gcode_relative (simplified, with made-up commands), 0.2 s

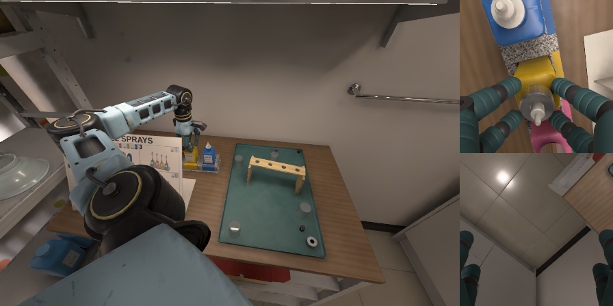R 536 -188 354, 0 0 -100, 0 100 0, 112, tips 19 -66 131, 19 66 131, -19 66 131, -19 -66 131. L 287 633 119, 0 -1 -100, -82 -57 1, 27, tips 18 21 131, 19 -21 131, -19 -22 131, -19 21 131. Base. Head 55 43. Camera 101 70 607, 42 60 -68, 82 -58 0

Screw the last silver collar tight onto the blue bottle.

T2 G91 G1 X-0.4 Y0.7 Z14.9 A0.0 B0.0 C0.0 S25.4
T2 M100 (ring) 0.0 -1.8 0.0
